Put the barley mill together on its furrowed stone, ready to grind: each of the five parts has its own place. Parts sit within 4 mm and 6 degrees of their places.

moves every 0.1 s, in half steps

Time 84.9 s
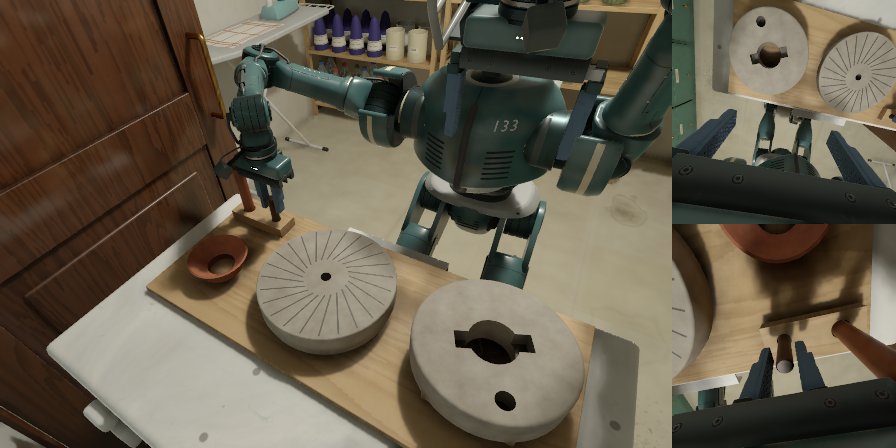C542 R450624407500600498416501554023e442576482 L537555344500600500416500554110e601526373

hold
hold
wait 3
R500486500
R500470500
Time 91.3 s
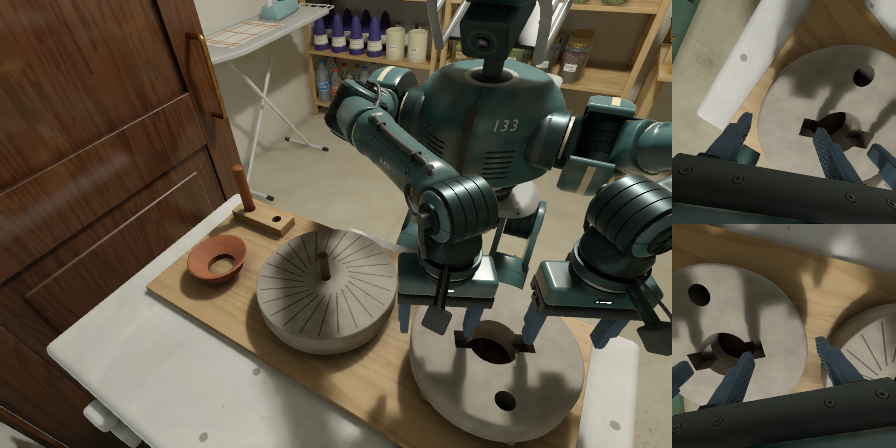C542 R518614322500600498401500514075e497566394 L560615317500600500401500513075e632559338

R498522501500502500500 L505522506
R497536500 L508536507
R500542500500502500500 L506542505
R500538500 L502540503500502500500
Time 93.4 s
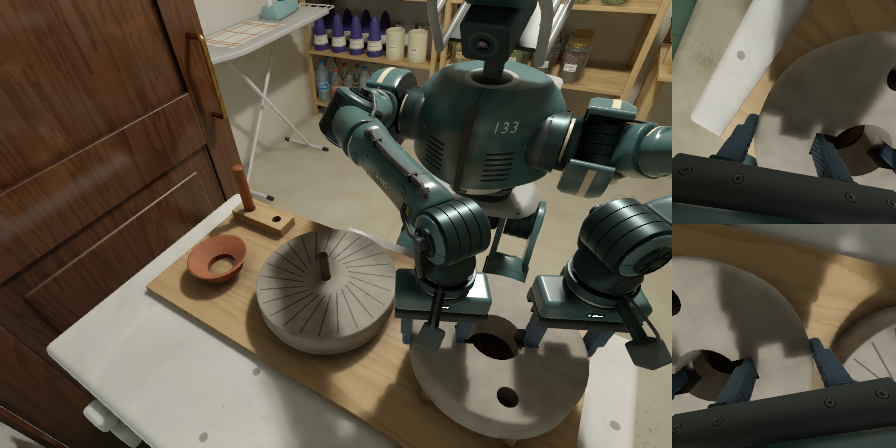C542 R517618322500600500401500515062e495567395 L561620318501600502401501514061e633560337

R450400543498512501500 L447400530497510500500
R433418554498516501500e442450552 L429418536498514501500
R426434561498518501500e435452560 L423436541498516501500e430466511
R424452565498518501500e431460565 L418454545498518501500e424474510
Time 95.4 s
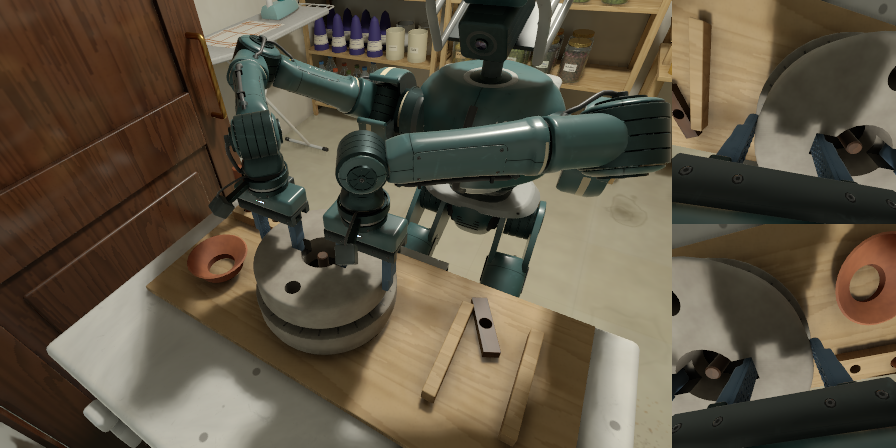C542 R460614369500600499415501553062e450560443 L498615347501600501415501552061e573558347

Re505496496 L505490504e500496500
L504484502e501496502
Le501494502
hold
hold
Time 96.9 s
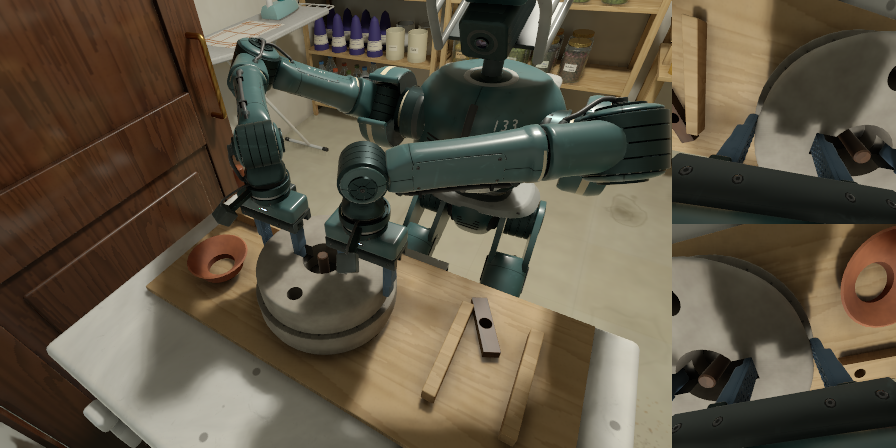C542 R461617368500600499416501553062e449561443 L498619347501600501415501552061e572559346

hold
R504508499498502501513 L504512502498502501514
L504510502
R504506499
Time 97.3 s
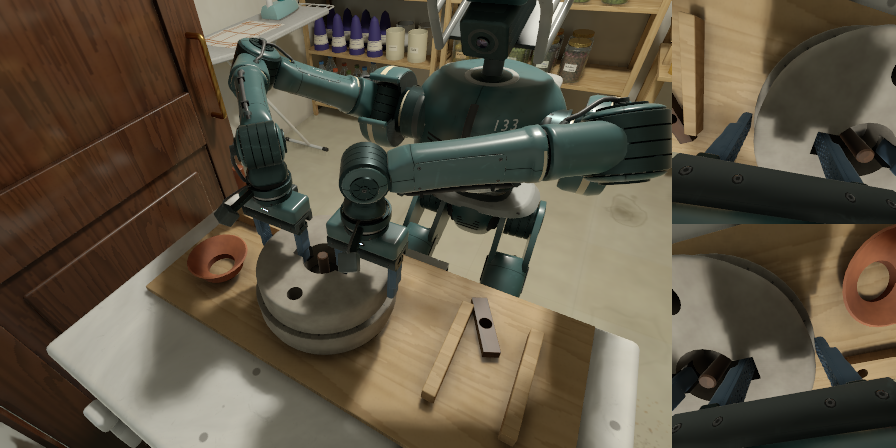C542 R461618368500600499416501554072e449561442 L498620348501600500415500553075e573559346

R500498500 L502498496e501494504
R500484500 L502484499e500490507
R500466500 L501466502e502486509
R500440503500502500500 L506440498500498500500e507478512
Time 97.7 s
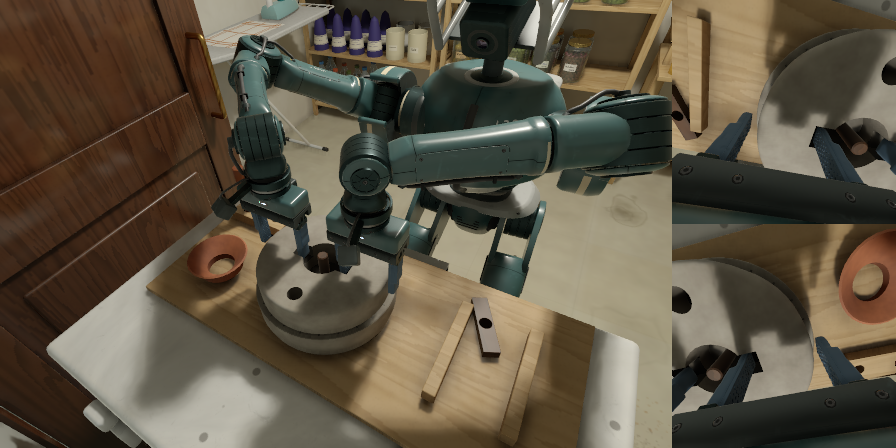C542 R461613368500600498416501554075e450560443 L498615347501600500415501553075e573558347

R494422509501506502469e517468509 L515424496500494500460e515470513
R485426527501516502500e512470526 L544438489500484500460e543468500
R476442544500526500500 L574468481500472500460e571468484
R467466555500534500500 L590496477502466499467
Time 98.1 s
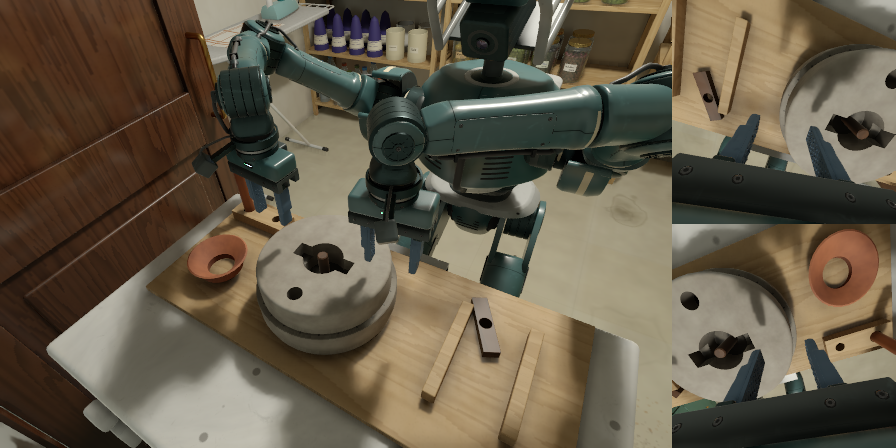C542 R458599375500600498424501565046e452555448 L509605345500600500408500540053e582551347

R465482559500536500500 L593512477502464499500
R465492559500536500500 L595524476500464500500
R466492558500536500500 L593532477500466500500e591494484
R466490561500536500500 L591544478500472500500
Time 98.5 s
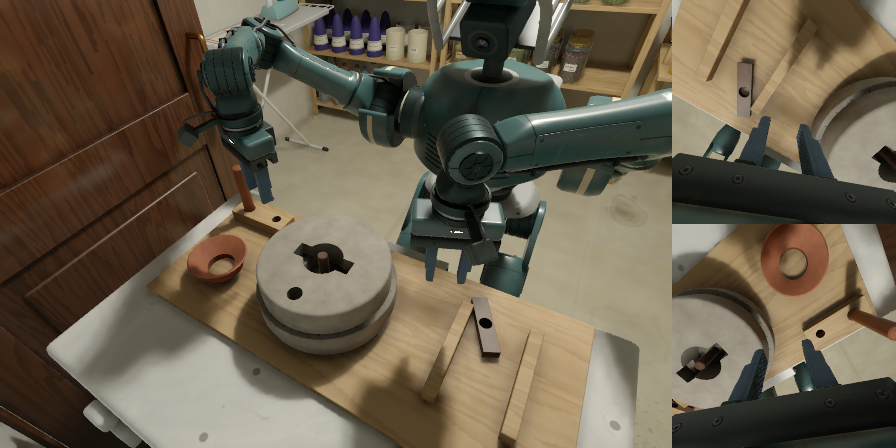C542 R450597387499600498444501583044e449556460 L529610340500600500401500516033e601549342

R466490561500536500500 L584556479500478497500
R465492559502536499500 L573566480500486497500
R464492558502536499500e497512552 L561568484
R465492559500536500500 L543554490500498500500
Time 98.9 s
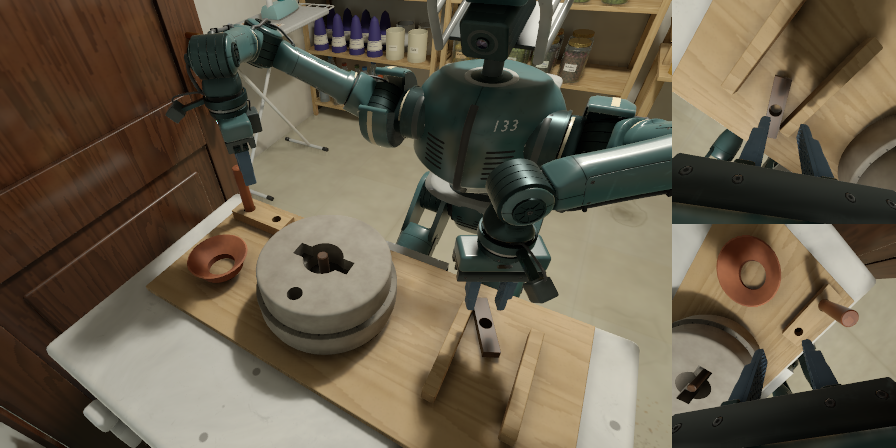C542 R443596400500600498467502594044e447559471 L543624336501600501400501508033e615553338

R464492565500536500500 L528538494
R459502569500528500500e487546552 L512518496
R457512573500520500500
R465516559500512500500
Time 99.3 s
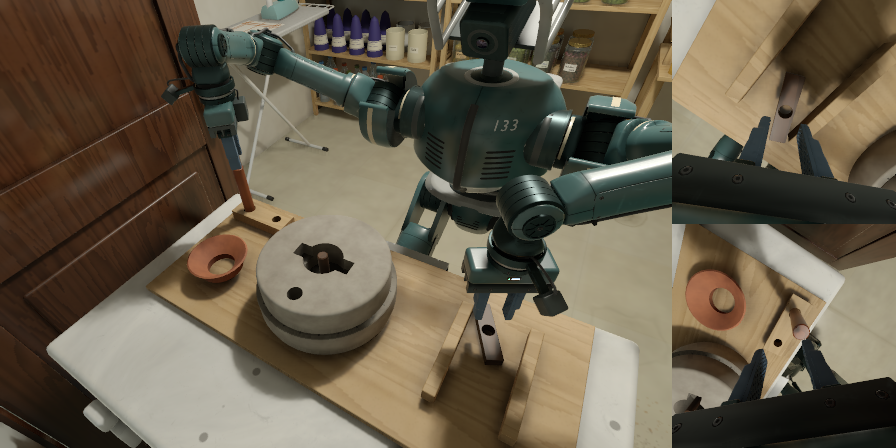C542 R436596413500600498484502599044e446568483 L546627336500600500400500507033e619555337

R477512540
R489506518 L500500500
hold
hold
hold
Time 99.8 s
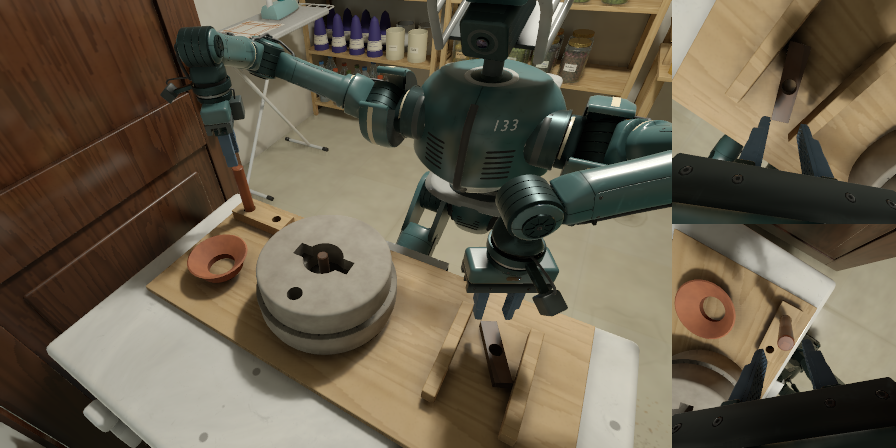C542 R433598418500600498486502599044e445572487 L546627336501600500400501507033e618555337

L500500490
L500500477
R500500500 L501500464500502500500e499504498
L500500457e498504497
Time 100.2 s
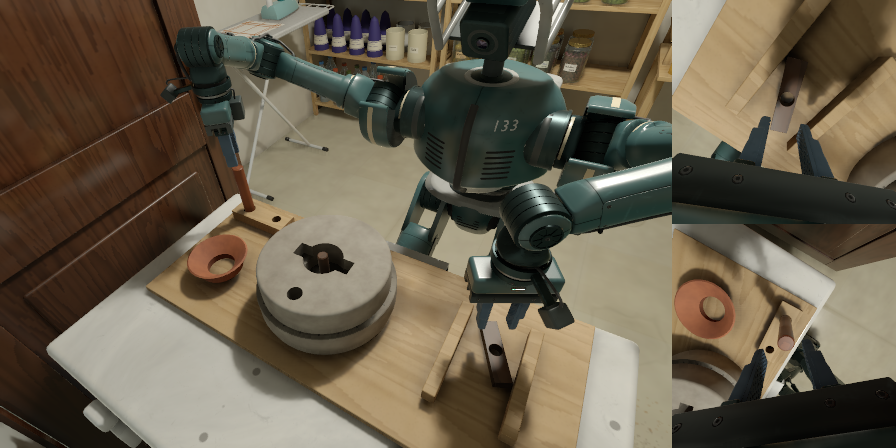C542 R433598418500600498486502599044e445572487 L546627330501600501400501508033e618556337

L498498461500502500500
L501500472500502500500
L501500484
hold
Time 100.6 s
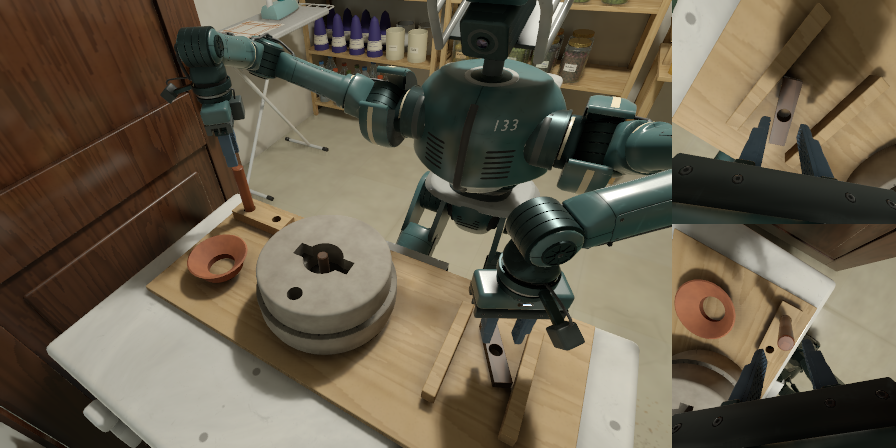C542 R433598418500600498486502599044e445572487 L546627325500600501400500509033e618557336

hold
hold
L500510500
L500522500
L500536500
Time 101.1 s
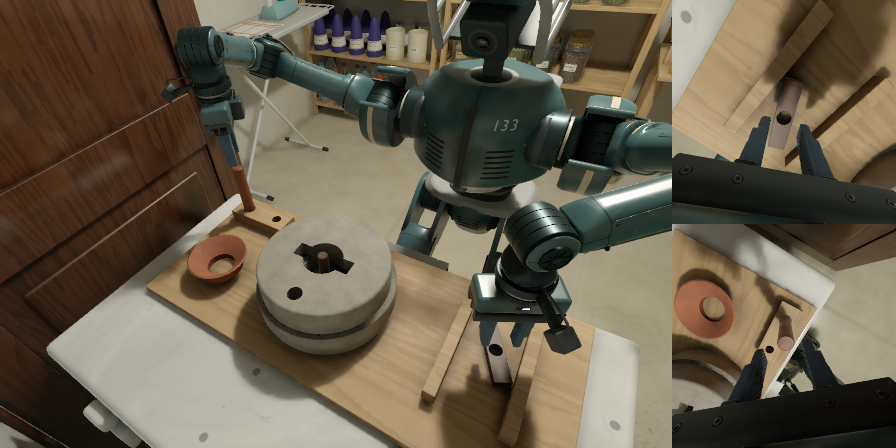C542 R433598418500600498486502599044e445572487 L546630325501600501400501509033e618558335

L500544500
L500540500
L500530500
L500516500
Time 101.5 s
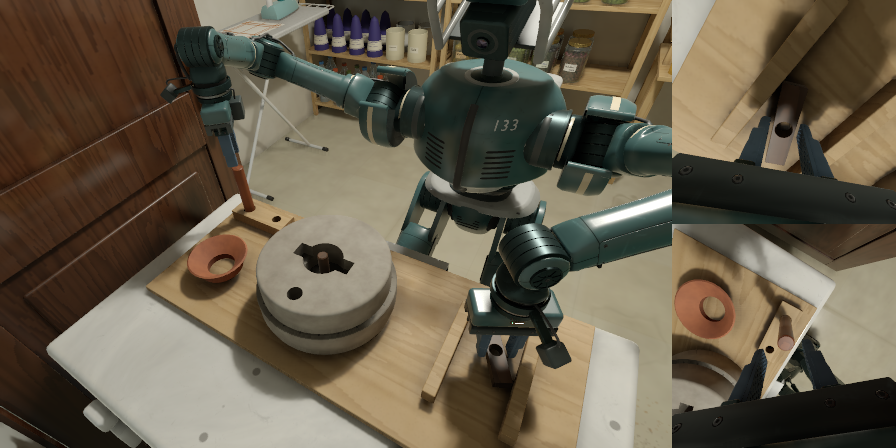C542 R433598418500600498486502599044e445572487 L546637325501600501400501509033e617561333

L500508500500500500466
L502504499
L502504499
hold
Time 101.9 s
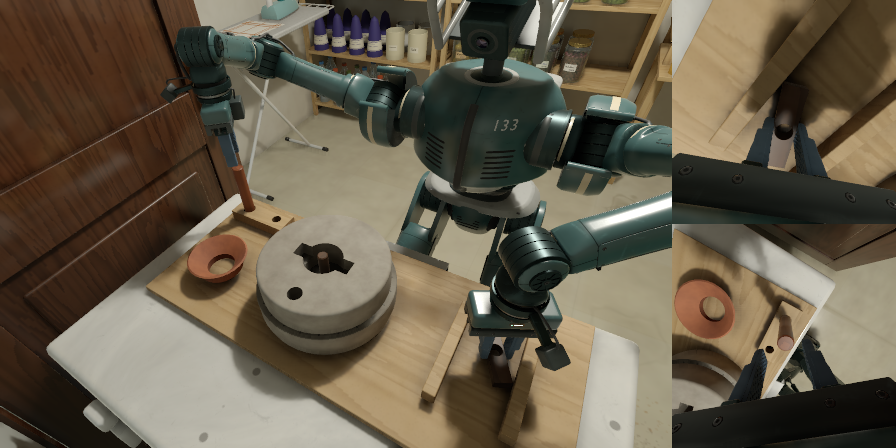C542 R433598418500600498486502599044e445572487 L546638325500600501400500509025e617562333

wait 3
L500486500
L500466500
L500434500500494500500
L500414500500484500500
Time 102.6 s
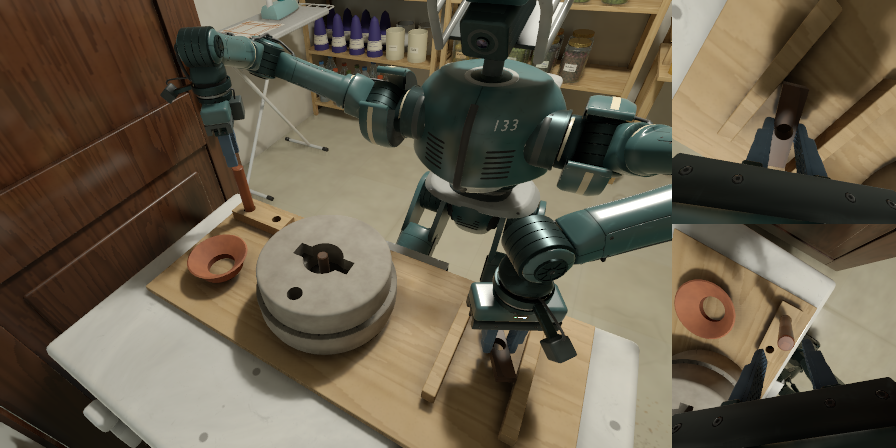C542 R433598418500600498486502599044e445572487 L546632325501600501400501508025e618560334

L500404500500474500500
L497408502500466500500
L486422508500464500500
L471436515500462500500e471464525
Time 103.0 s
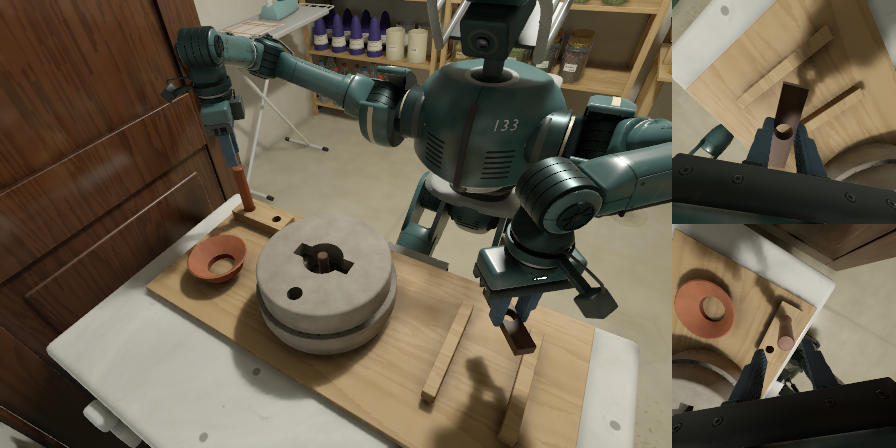C542 R433598418500600498486502599044e445572487 L545613326500600500401500485025e618553339

L450462523500462500500e450466523
L431482532500462500500
L419494536500462500500
L416500539500462500500
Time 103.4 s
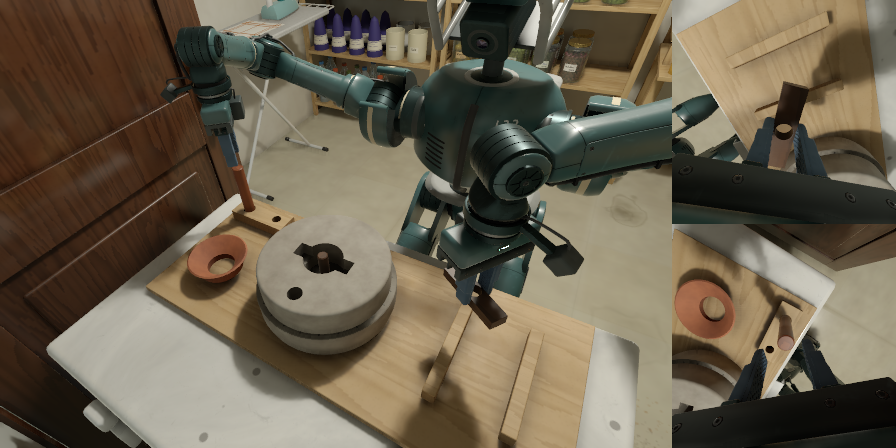C542 R433598418500600498486502599044e445572487 L534608331501600501408501462025e605548343

L415502540501462502500e418490525
L415502540501462502500e417492530
L416500539500464500500
L415500540500464500500
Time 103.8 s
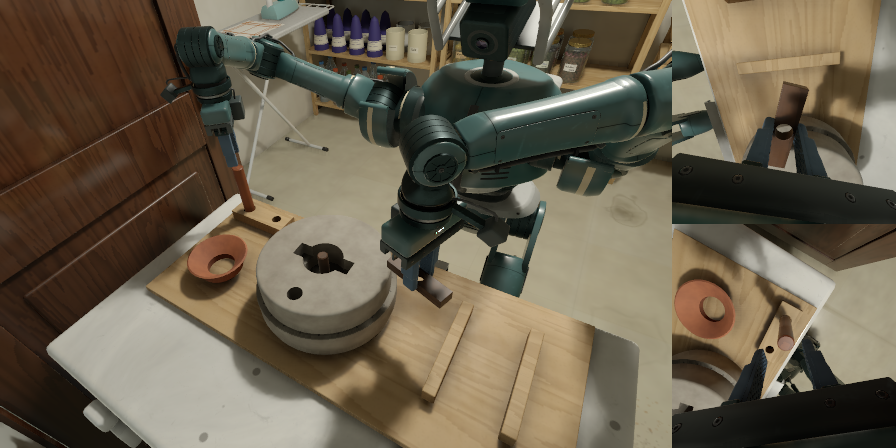C542 R433598418500600498486502599044e445572487 L514608340501600501424501435025e588546349

L413500541500462503500
L413500541500462503500
L413502544500470500500
L417506546500478500500e416526549
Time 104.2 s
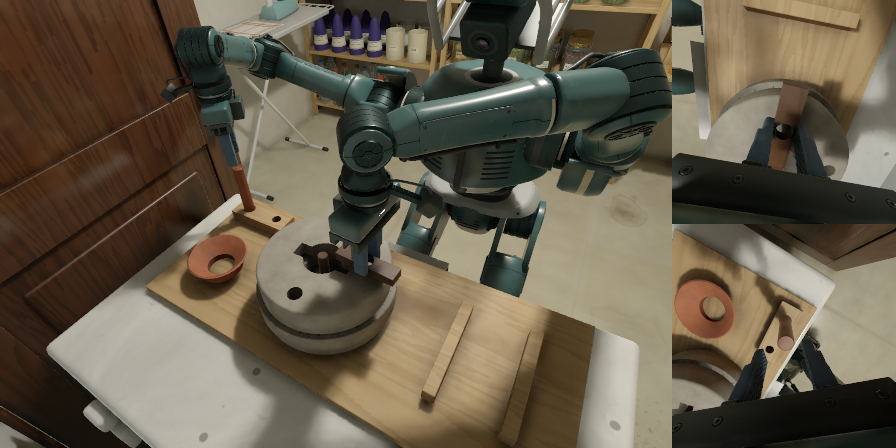C542 R433598418500600498486502599044e445572487 L496608348500600501443501418025e570550357

L432506539500488500500
L455504527
L478502511
hold
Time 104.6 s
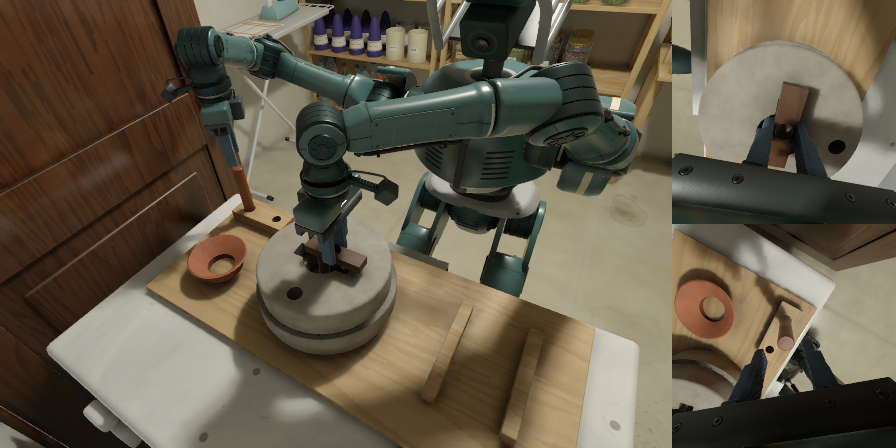C542 R433598418500600498486502599044e445572487 L485609355500600501447501415025e560554363

hold
hold
hold
L488500507500498500500
L478502514
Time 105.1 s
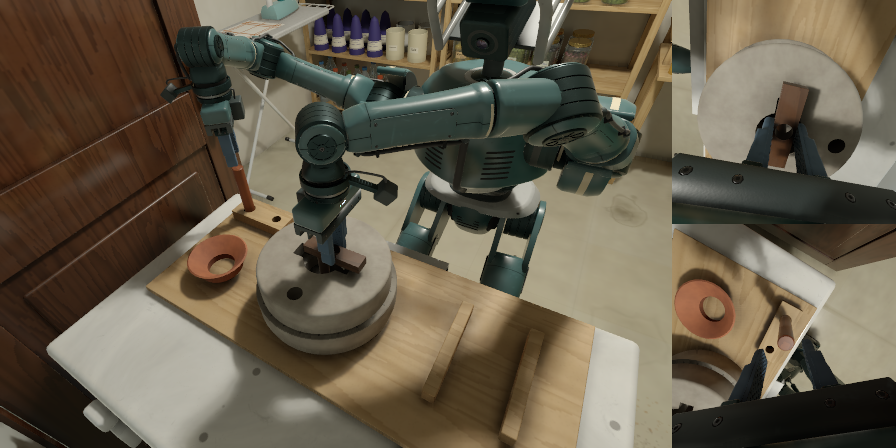C542 R433598418500600498486502599044e445572487 L484609355500600501447501415025e559555364

L473506518500498500500e476522511
L478508514e481520505
L488512507e489518498
L497514502e497512492
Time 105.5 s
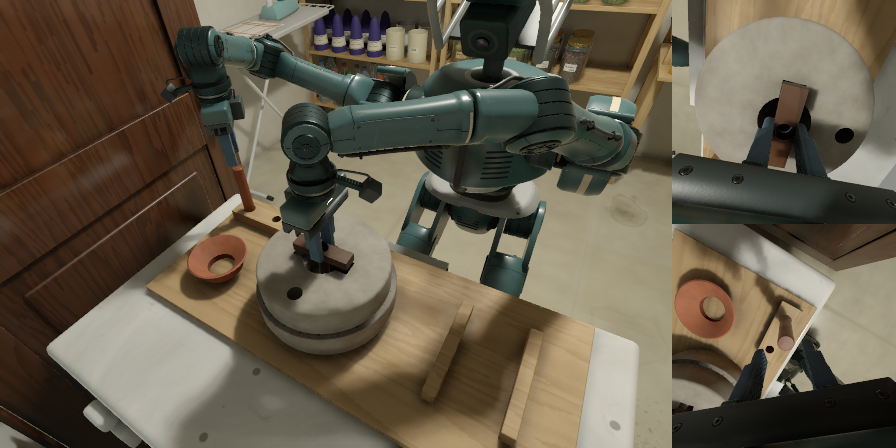C542 R433598418500600498486502599044e445572487 L480610358500600501448501414025e555559365

L500516500
L500514500
L500510500
hold
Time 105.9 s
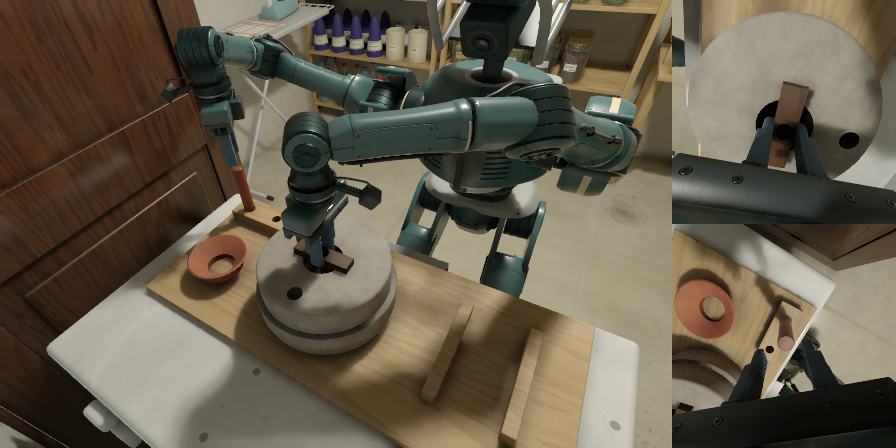C542 R433598418500600498486502599044e445572487 L480613358500600501448501415025e555560364

hold
hold
R501512502 L500510500
R501524502 L500520500
R501538502 L500528500
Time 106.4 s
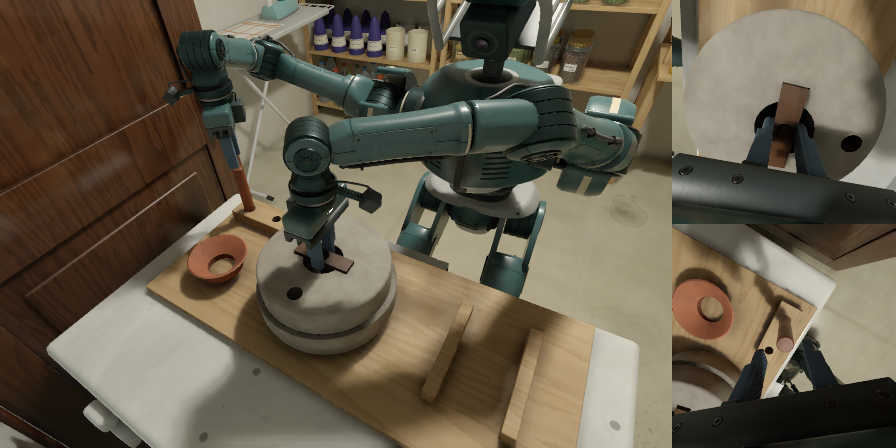C542 R433601418500600498487502599044e445573487 L480615358500600501448501415025e555561363

R500546500 L500526500500498500510
R501552502 L500514500500498500508
R500552500 L500502500500500500500
R500542500
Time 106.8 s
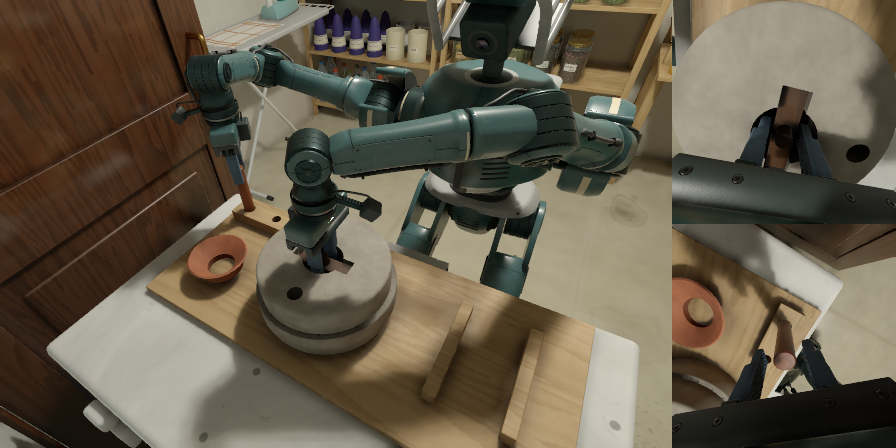C542 R433610418500600498486502599044e444579489 L480619358500600501449501414033e555561362

R500532500500500500460 L500494500
R500518500500500500460 L500484500
R500508500500500500462 L502468499
L512452493
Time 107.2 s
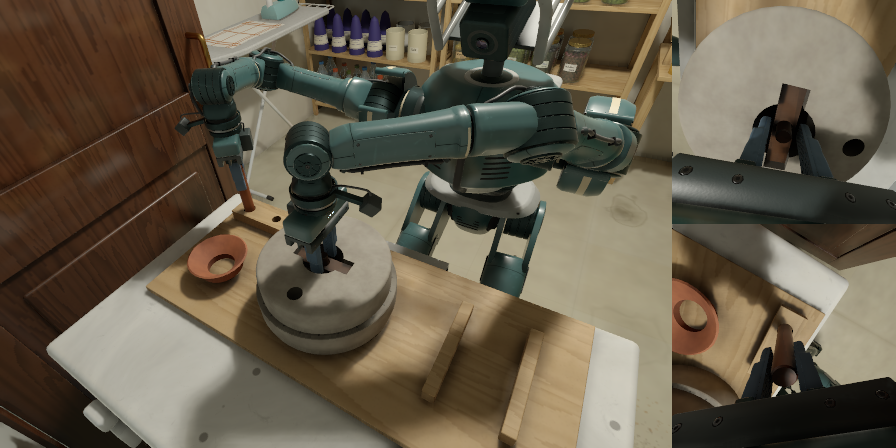C542 R433615418500600498487502599025e444581490 L480616358500600501449501414033e555561363

L529444483
L556460468
L580482457
L593494457e594456451
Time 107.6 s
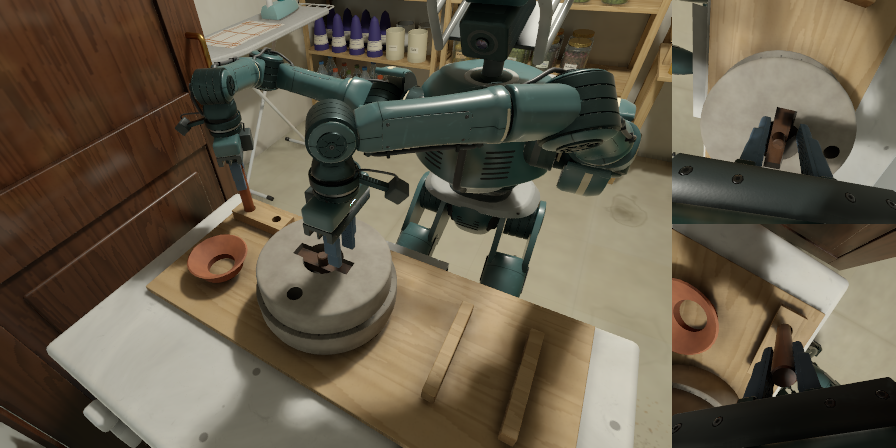C542 R433615418500600498487502599022e444581490 L488607353500600501449500414033e566554357

L598492463e595458460
L599486472
L599484478
L601484481
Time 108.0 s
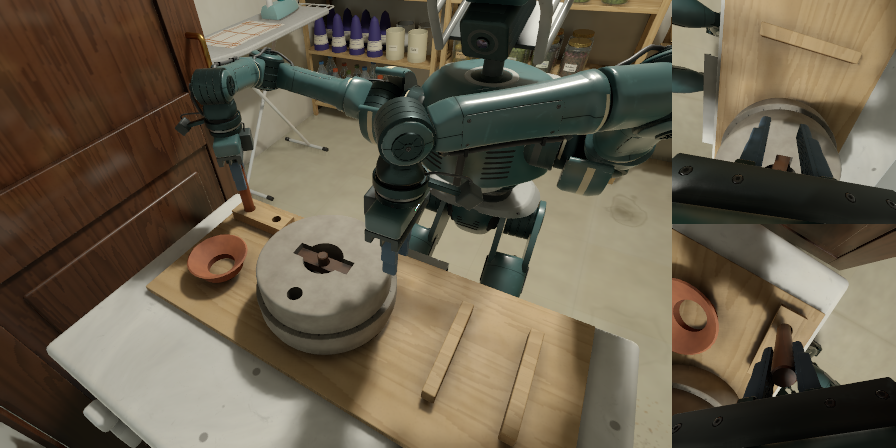C542 R433615418500600498487502599022e444581490 L511605345499600501449500414033e586546349

L601484481
L601482481e598486490
L601482481e598490496
L595484483e592496498
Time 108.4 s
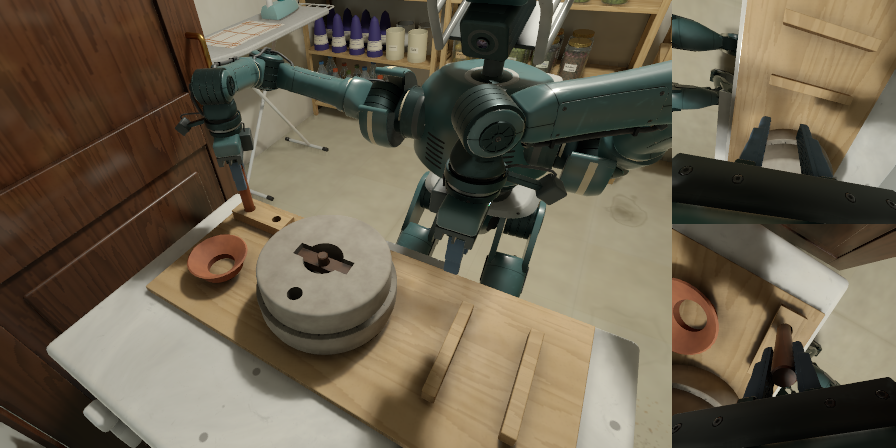C542 R433615418500600498487502599022e444581490 L532601342499600501449500414033e608543347

L587486482499500498500e583504500
L566490488e562506503
L544494492
L522496496
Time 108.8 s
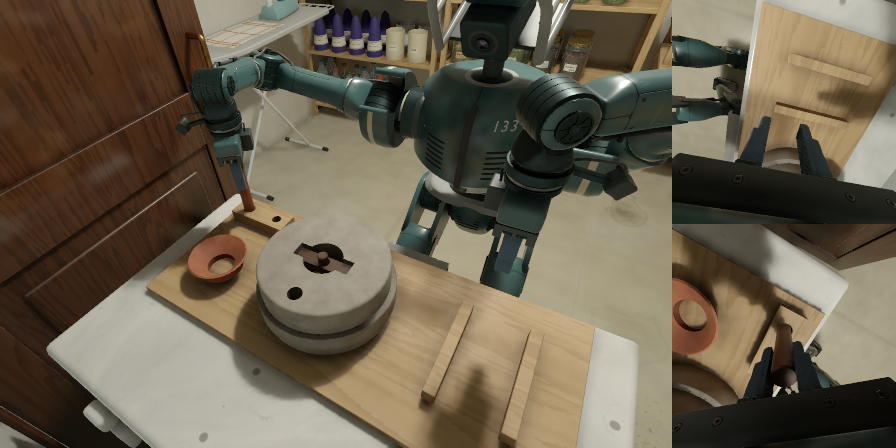C542 R433615418500600498487502599022e444581490 L546599339499600500449500414033e622544347

hold
hold
hold
R500486500
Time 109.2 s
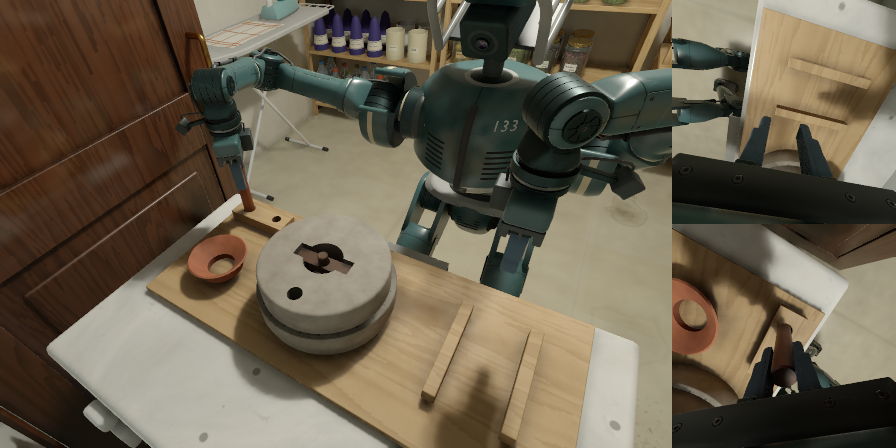C542 R433615418500600498487502599022e444581490 L548599339500600500449500414033e622544347

R500466500
R499436498
R500416500
R502402496e509446476
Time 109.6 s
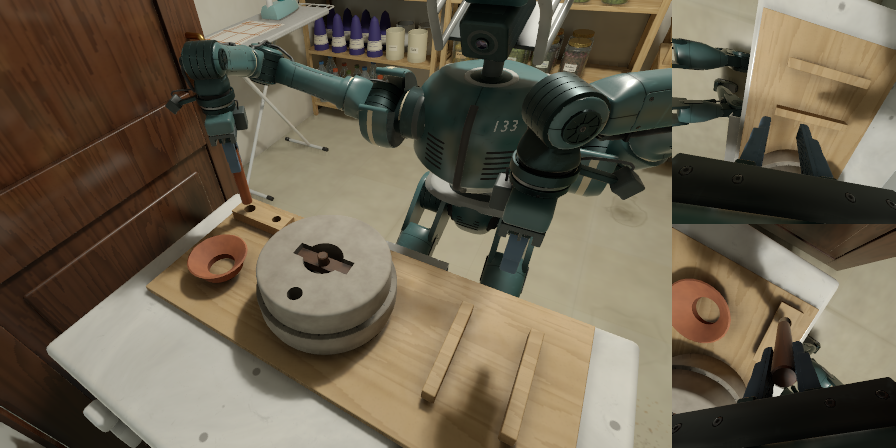C542 R433601418500600498486502599022e444576488 L548599339500600500449500414033e622544347

R506398488
R515408463
R523428437
R531458416
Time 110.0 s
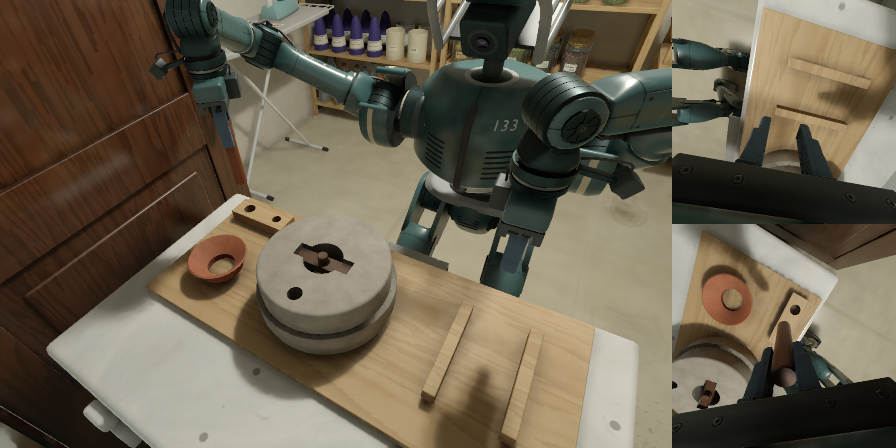C542 R436585411500600498486502599022e447563478 L548599339500600500449500414033e622544347

R537484404e516450422
R539500400e519458420
R539502400
R541504398
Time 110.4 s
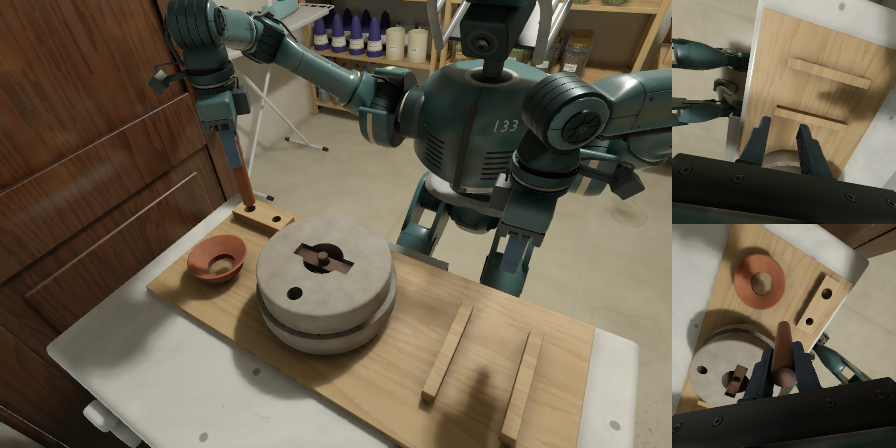C542 R445583388500600499486501599022e451554461 L548599339500600500449500414033e622544347

R541504398
R539504400
R539502400e540486407
R539502400e546490405
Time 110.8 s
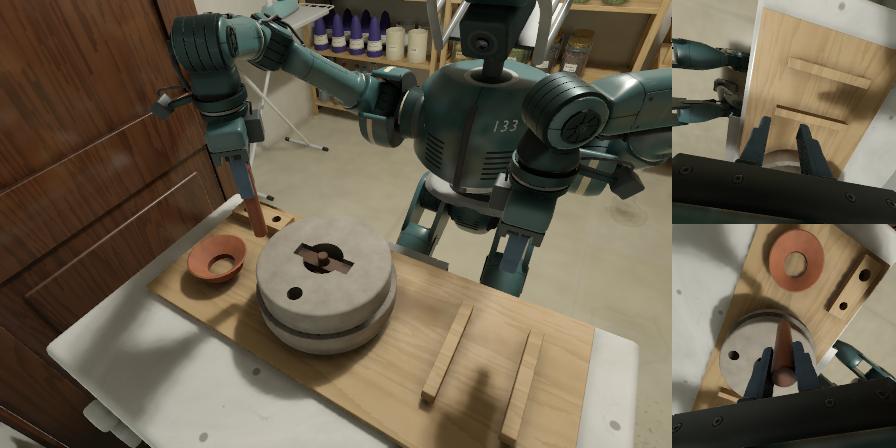C542 R453583367500600499487501599022e457551441 L548599339500600500449500414033e622544347

R540502401
R538502405
R535502413
R525500433
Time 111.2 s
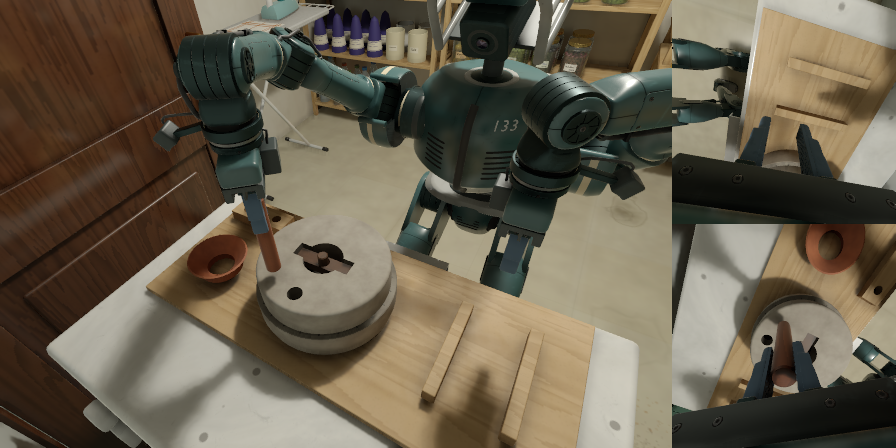C542 R460583348500600499487501599022e468552421 L548599339500600500449500414033e622544347

R518500454
R507500480
R502500493
hold
hold
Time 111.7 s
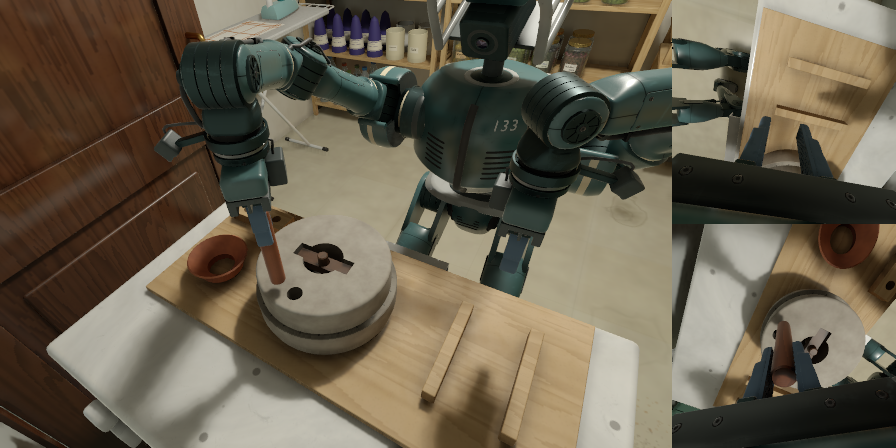C542 R462583344500600498487502599022e473554414 L548599339500600500449500414033e622544347

R512506493
R525510486
R531516484
R525518486
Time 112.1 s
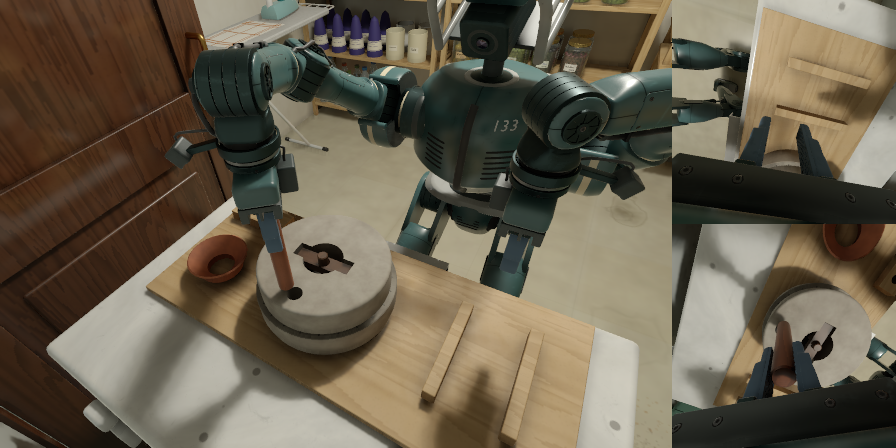C542 R466585342500600498487502599022e474555413 L548599339500600501449500414033e622544347

R514520492
R506522498e495498506
R500528500
R498532501
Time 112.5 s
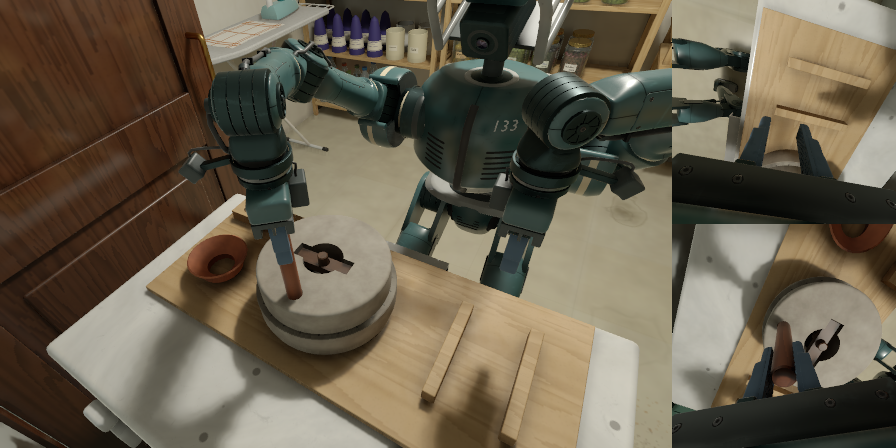C542 R468590341500600498487502599022e473555413 L548599339500600500449500414033e622544347

R498534501
R500532500
R500520500
R500508500
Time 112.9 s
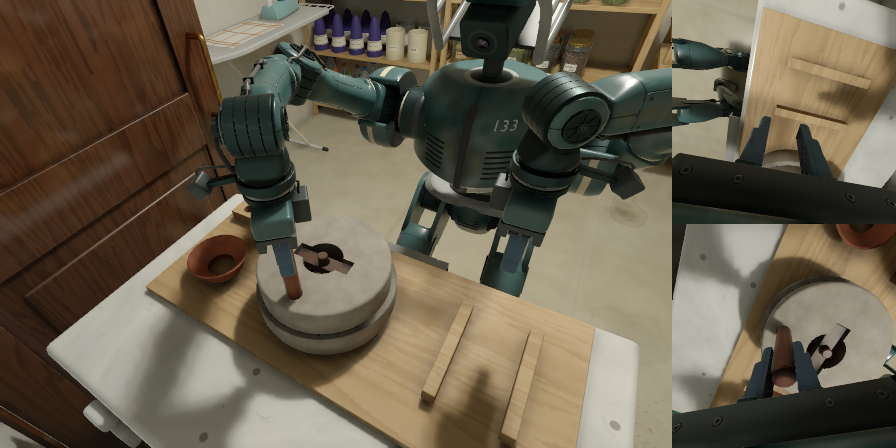C542 R468596341500600498487502599022e470557414 L548599339500600500449500414033e622544347

hold
hold
R500504500500500500521
R500502500
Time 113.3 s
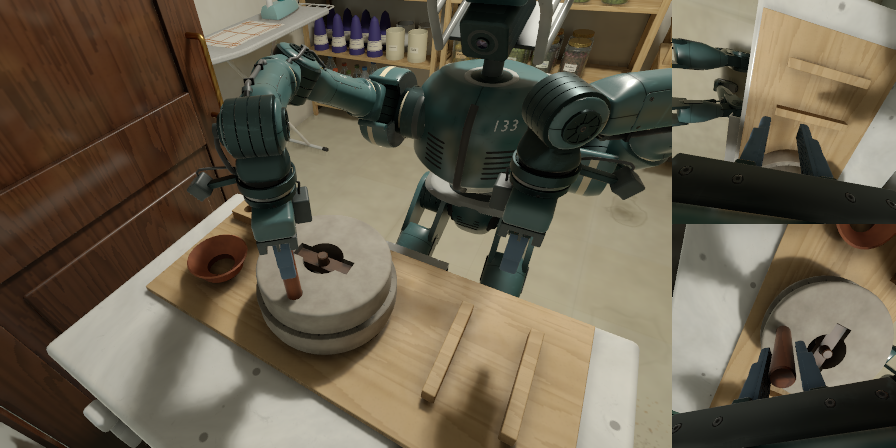C542 R468596341500600498487502599029e470557415 L548599339500600500449500414033e622544347

hold
R497496500
R483498498
R468502497502500499479
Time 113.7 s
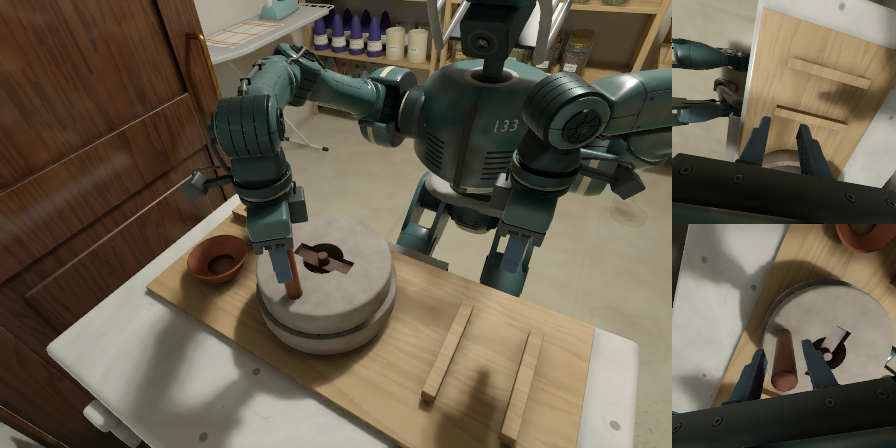C542 R466596340500600498487502599043e470557414 L548599339500600500449500414033e622544347

R445506504502506499500
R430512513500514500500
R431516532500524500500e466502531
R445520547500532500500e459492552
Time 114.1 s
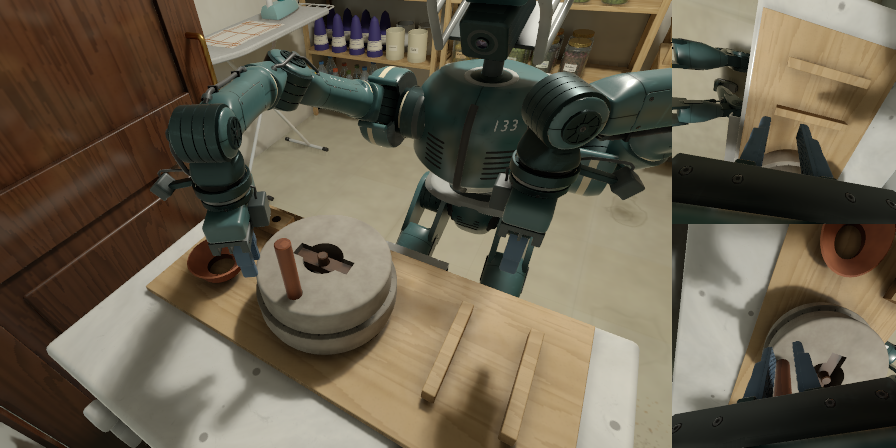C542 R452599345501600499499501600022e466560416 L548599339500600500449500414033e622544347

R454520555500536500500e456490561
R452524556500538500500
R452522556500536500500
R454522555500536500500
